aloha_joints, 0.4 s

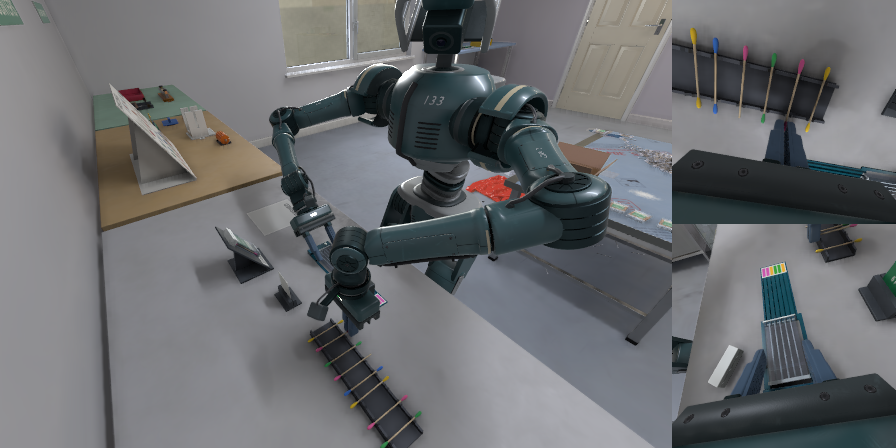R joints 73 38 -99 105 -82 35 -37, 407 13 24, -2 71 -70, 100 2 0, 51. L joints 92 45 -109 91 -89 72 46, 500 243 31, 0 -1 -100, 0 -100 1, 3. Torso joints 443. Base. Camera 718 544 558, -44 -68 -58, -83 56 -4
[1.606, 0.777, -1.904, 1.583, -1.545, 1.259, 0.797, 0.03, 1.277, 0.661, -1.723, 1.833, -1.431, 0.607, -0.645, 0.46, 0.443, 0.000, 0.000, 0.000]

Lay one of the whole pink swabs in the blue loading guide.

[1.647, 0.802, -1.885, 1.704, -1.554, 1.305, 0.609, 0.06, 1.292, 0.696, -1.718, 1.857, -1.422, 0.629, -0.653, 0.39, 0.444, 0.000, 0.000, 0.000]
